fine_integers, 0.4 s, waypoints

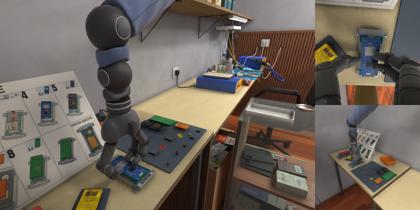R 566 192 806, 1 -1 -100, 22 -98 1, 28, tips 0 -27 158, 15 24 160, -15 24 160. Camera 208 387 1150, 69 -62 -37, -67 -74 -2
56611,19240,80613,31127,3434,80,2815,0,-2689,15848,1517,2365,16007,-1517,2386,16003

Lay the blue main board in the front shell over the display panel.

56513,19694,80552,31220,3325,75,2245,0,-2524,15752,1517,2101,15955,-1517,2111,15951
